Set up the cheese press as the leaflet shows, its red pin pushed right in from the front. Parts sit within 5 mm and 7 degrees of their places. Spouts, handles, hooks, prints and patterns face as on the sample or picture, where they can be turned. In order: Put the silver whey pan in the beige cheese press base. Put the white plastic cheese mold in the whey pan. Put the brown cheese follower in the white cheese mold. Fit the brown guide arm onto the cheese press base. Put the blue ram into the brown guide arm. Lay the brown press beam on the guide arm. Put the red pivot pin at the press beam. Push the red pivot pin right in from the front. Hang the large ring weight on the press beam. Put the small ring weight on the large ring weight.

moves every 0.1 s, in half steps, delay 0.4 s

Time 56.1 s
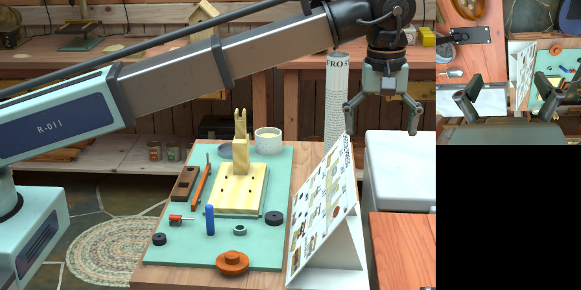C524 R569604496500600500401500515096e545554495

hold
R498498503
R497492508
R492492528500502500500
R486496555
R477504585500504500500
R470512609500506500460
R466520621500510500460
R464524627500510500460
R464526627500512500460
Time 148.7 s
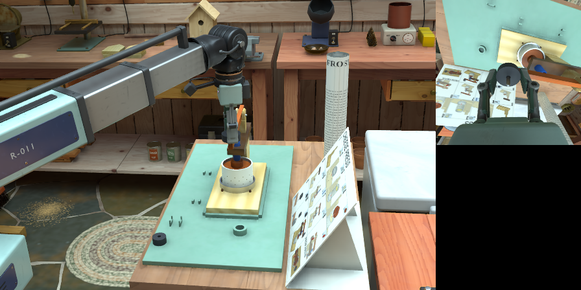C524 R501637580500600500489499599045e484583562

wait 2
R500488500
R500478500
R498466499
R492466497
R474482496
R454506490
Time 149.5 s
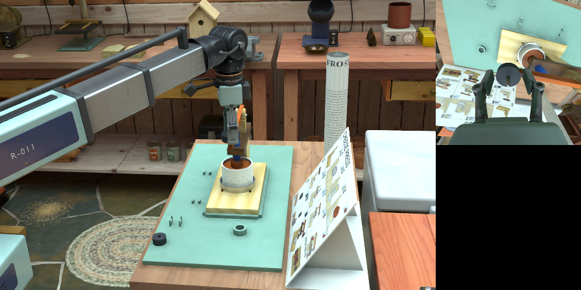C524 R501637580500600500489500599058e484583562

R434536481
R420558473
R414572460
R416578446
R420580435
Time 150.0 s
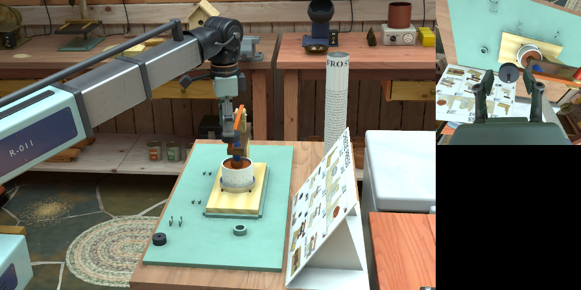C524 R498632579500600500489500599058e481579561

R424582430500500500491
R427582428
R430582427
R431582425
R433580426
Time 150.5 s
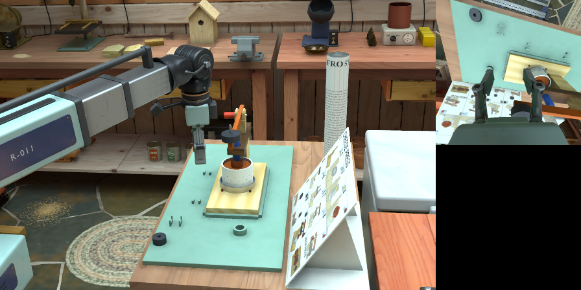C524 R480647570500600500489500599058e464592551

R440576431
R448570441
R461558456
R475544472
R487528487
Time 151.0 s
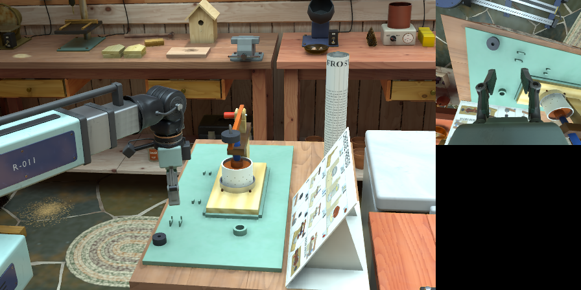C524 R465666554500600500489500599049e448607535

R496518495
R498510499
R500506500
hold
hold
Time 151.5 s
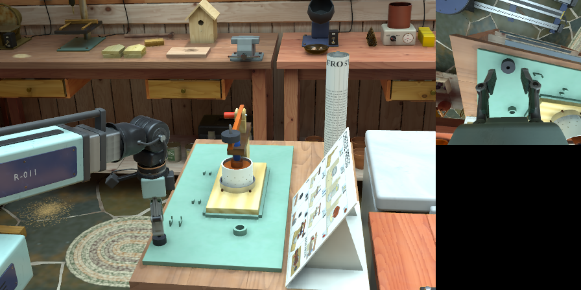C524 R457678545500600500489500599049e440617526

hold
R502510501
R502520501
R502530501
R500532500
R500528500
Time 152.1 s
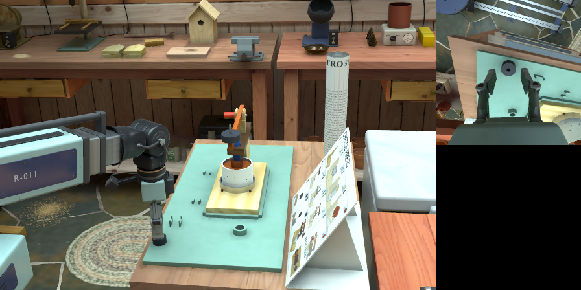C524 R456679545500600500489500599049e440618526

R500520500
hold
hold
R500502500
R500502500500500500460
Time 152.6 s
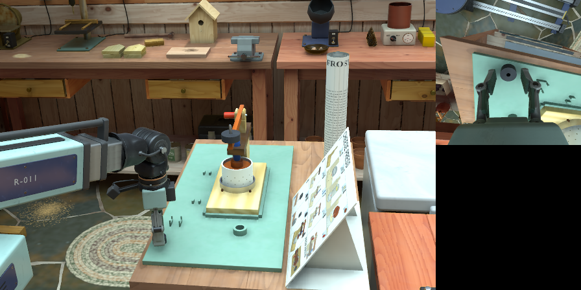C524 R457685545500600500489500599049e441623526

R500502500500500500460
R500500500500500500460
R500500500500500500469
hold
hold
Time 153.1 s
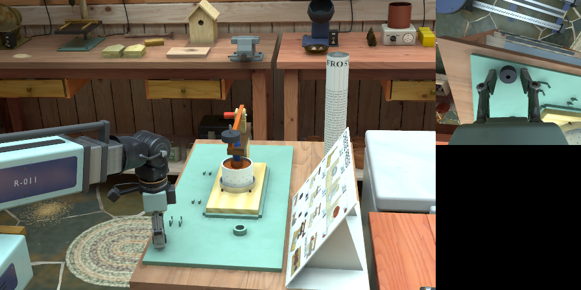C524 R457686545500600500489500599040e441624526

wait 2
R500488500
R500476500
R505460508
R514448516
R529428533
R543414548
R554402560
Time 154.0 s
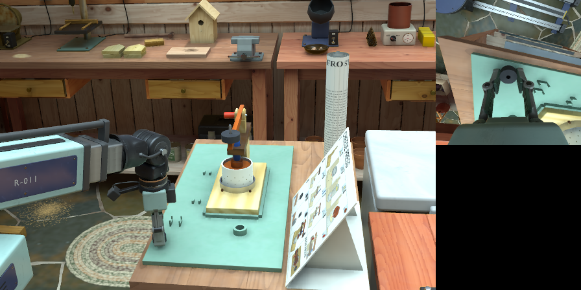C524 R457685545500600500489500599032e441622526

R560400566
R563398569
R565400570
R565400570
R566400568
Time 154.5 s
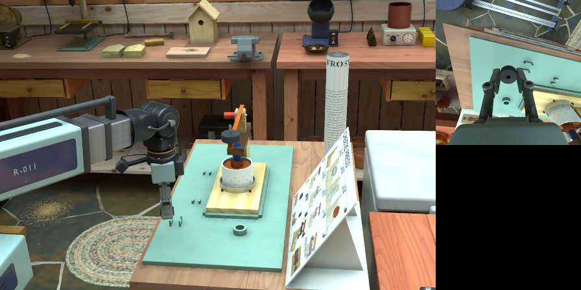C524 R463669552500600500489500599032e447610533

R568400565
R570400561
R575400553
R578402545
R578418531
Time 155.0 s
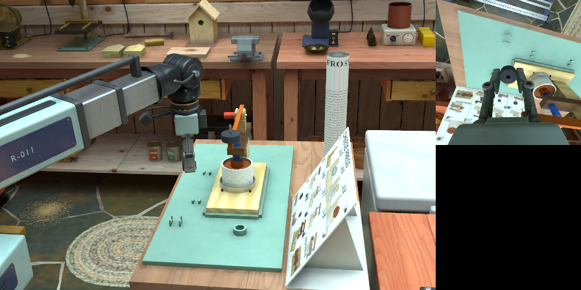C524 R477647568500600500489500599032e461591549

R570440521
R553472510
R535498508
R517514504
R507516500
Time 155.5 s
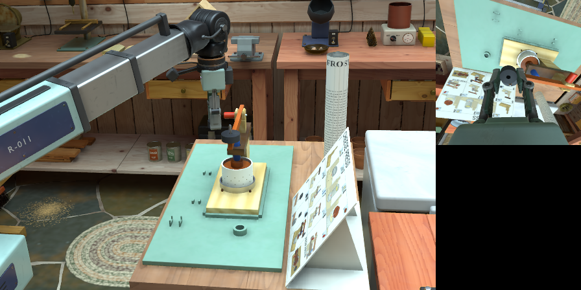C524 R494625579500600500489500599032e477573560

R503512499
R500506500
R500502500
hold
hold
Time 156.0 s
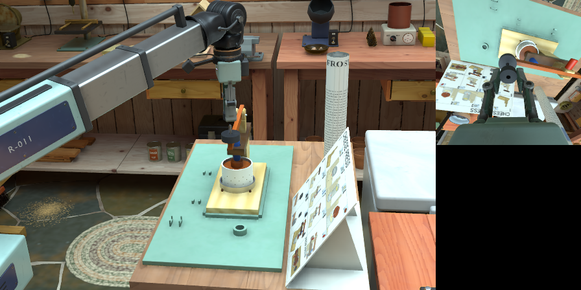C524 R501624580500600500489500599032e484571562

R498506499
R498514496
R498520496
R499522497
R502526501
R502530501
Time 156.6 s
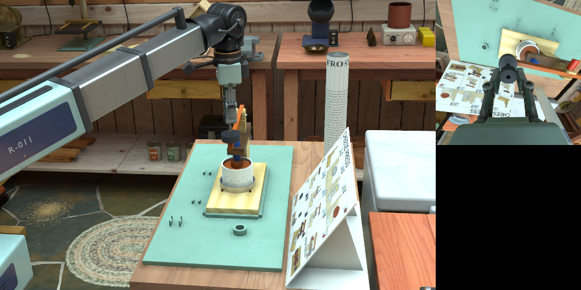C524 R501625580500600500489500599032e484572562

R502528501
R500520500
R500510500
R500504500
hold
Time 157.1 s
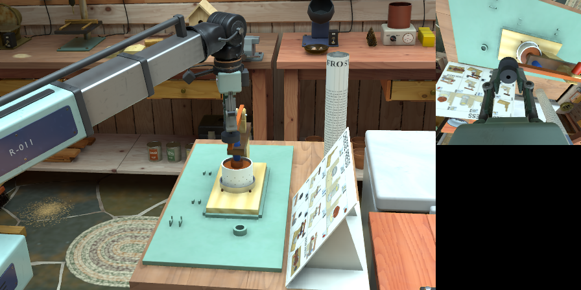C524 R501630580500600500489500599032e484577562

hold
R500504500500500500513
hold
hold
hold
R500494500
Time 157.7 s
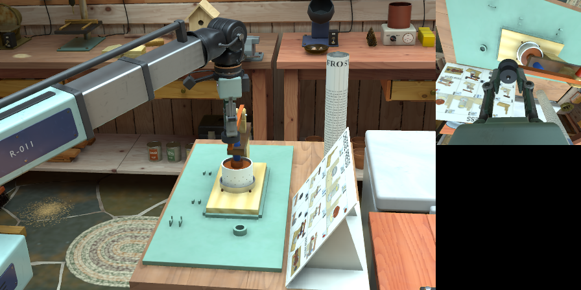C524 R501633580500600501489500599032e484579562

R500484500
R500468500
R498448499
R488440492
R474442481
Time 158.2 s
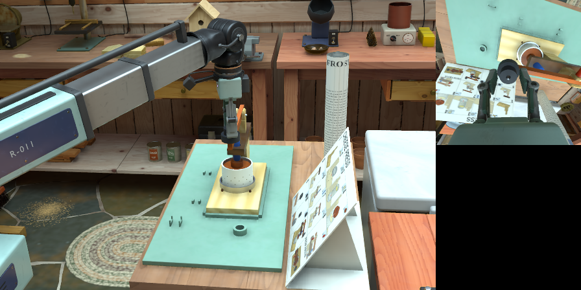C524 R501633580500600500489500599045e484580562

R458454469
R448466459
R446476461
R457482468
R469490478
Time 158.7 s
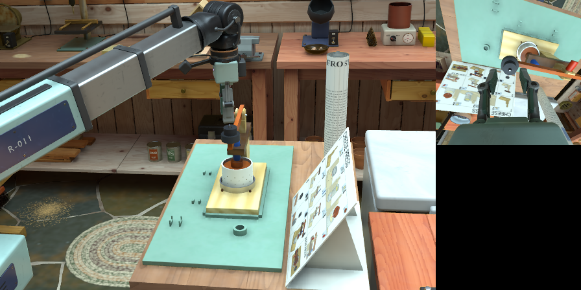C524 R499622578500600501489499599045e482571561

R483494486
R490496494
R495498497
hold
hold
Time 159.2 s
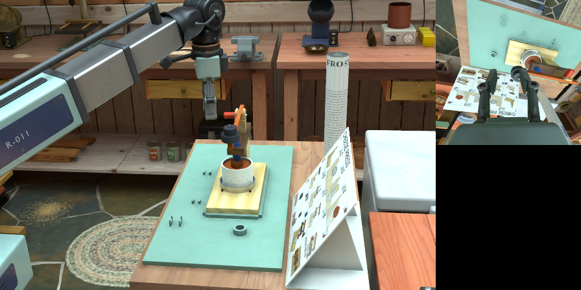C524 R489617571500600501489499599045e473566553

hold
hold
hold
hold
hold
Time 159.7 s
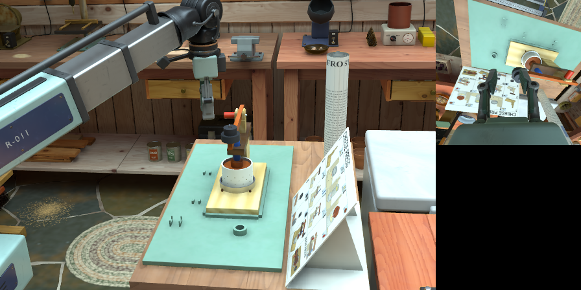C524 R488617570500600501489500599045e472566552

hold
hold
hold
hold
hold
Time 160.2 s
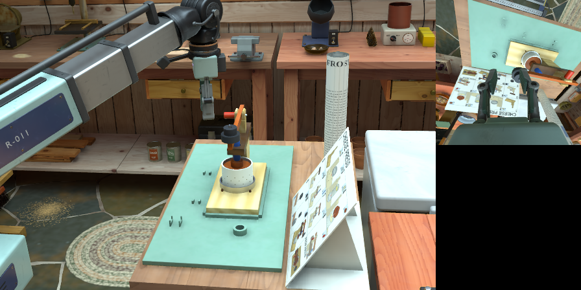C524 R488617570500600500489500599045e472566552

done
